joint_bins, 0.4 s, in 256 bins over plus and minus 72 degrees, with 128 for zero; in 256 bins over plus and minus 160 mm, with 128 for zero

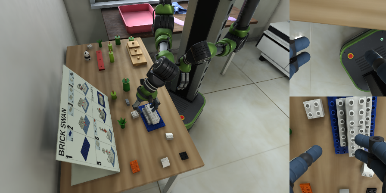R joints -34 35 62 -37 -80 -113, 630 73 850, 0 0 -100, -85 53 0, 45, tips 0 -31 145, 12 31 147, -12 31 147. L joints -13 -15 123 39 -109 74, 360 89 833, 22 -6 -97, -59 -80 -8, 76, tips 0 46 145, 12 -46 146, -12 -47 146. Torso joints 616. Base. Camera 995 325 1464, -53 -38 -76, -61 80 2

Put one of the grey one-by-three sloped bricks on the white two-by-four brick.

141 108 168 129 113 116 88 128 128 128 128 128 128 128 128 128 114 139 119 128 126 136 110 128 123 121 128 134 120 128 134 120 128 128 128 128
